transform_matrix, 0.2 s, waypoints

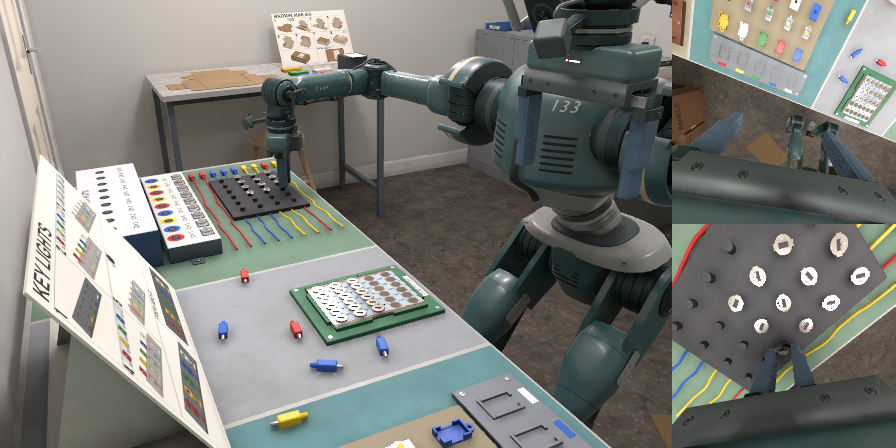R 367 -499 36, 0 -1 -100, -66 -75 1, 20. L 456 323 307, 0 0 -100, 0 -100 0, 110. Base. Camera 950 663 501, -48 -77 -41, -84 54 -3
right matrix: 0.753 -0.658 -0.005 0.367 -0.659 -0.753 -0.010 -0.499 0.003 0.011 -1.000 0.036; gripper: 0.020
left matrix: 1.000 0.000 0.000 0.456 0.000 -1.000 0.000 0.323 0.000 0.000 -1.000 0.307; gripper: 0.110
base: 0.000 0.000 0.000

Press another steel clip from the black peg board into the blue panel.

right matrix: 0.786 -0.618 -0.004 0.370 -0.618 -0.786 -0.011 -0.481 0.003 0.011 -1.000 0.051; gripper: 0.000
